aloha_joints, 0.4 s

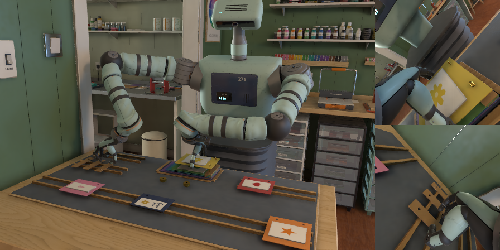R joints 95 74 -118 114 -147 99 -53, 427 -402 812, 0 -3 -100, 1 -100 3, 21, tips 13 16 90, 14 63 92, 5 37 62. L joints 75 13 -70 85 142 -113 -58, 309 -73 832, -5 -5 -100, 100 1 -5, 81, tips 13 22 97, 18 -99 98, 3 -99 100. Torso joints 213. Base. Camera 1408 341 1267, -89 -37 -24, -39 92 2
[1.312, 0.221, -1.213, 1.483, 2.470, -1.971, -1.017, 1.00, 0.013, 0.022, 0.097, 0.018, -0.099, 0.098, 0.003, -0.099, 0.100, 1.652, 1.294, -2.059, 1.988, -2.559, 1.732, -0.934, 0.26, 0.013, 0.016, 0.090, 0.014, 0.063, 0.092, 0.005, 0.037, 0.062, 0.213, 0.000, 0.000, 0.000]

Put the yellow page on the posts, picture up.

[1.305, 0.219, -1.215, 1.478, 2.463, -1.970, -1.024, 1.00, 0.013, 0.019, 0.098, 0.018, -0.096, 0.100, 0.003, -0.098, 0.100, 1.653, 1.294, -2.059, 1.988, -2.559, 1.732, -0.934, 0.26, 0.013, 0.016, 0.090, 0.014, 0.063, 0.091, 0.005, 0.037, 0.063, 0.213, 0.000, 0.000, 0.000]
